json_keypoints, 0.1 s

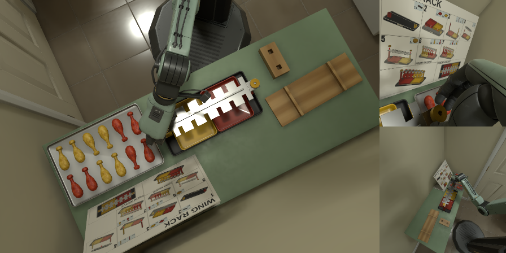R 640 75 1018, -1 -1 -100, 98 -20 -1, 31, tips 19 31 149, 31 81 150, 8 81 150, -14 50 72. Base. Camera 720 199 2028, -11 -5 -99, -31 95 -1
{"arm": {"points": [640.8, 75.8, 1137.8, 614.9, 79.8, 1017.9, 665.0, 69.8, 1017.7], "thumb": [18.9, 30.7, 149.0], "index": [30.9, 80.9, 150.1], "middle": [8.5, 80.8, 150.1], "ring": [-13.7, 50.1, 72.0]}, "base": [0.0, 0.0, 0.000]}

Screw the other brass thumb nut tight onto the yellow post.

{"arm": {"points": [640.5, 73.9, 1137.7, 615.3, 72.0, 1017.7, 665.6, 76.1, 1017.7], "thumb": [18.9, 31.8, 148.9], "index": [30.9, 81.0, 150.0], "middle": [8.5, 80.7, 150.1], "ring": [-13.7, 49.1, 78.0]}, "base": [-0.1, 0.0, 0.000]}
